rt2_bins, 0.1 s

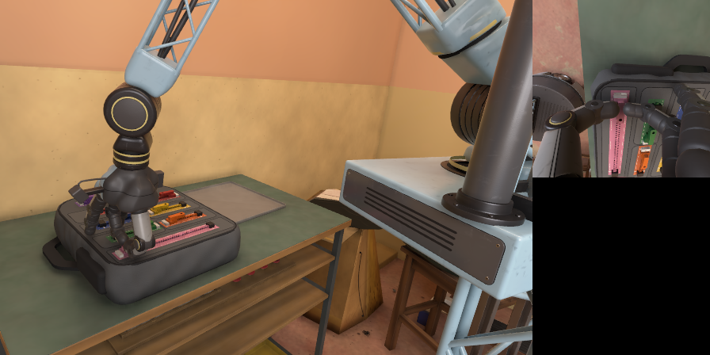R 357 579 819, 12 6 -99, 92 36 14, 5, tips 0 -15 157, 30 95 176, 0 13 159, -30 95 176. Base. Camera -307 629 1184, 85 -44 -30, -43 -90 9

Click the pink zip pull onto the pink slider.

0 128 128 132 128 128 128 255 128 128 128 128 128 128 128 128 128 128 128 128 128 128 128
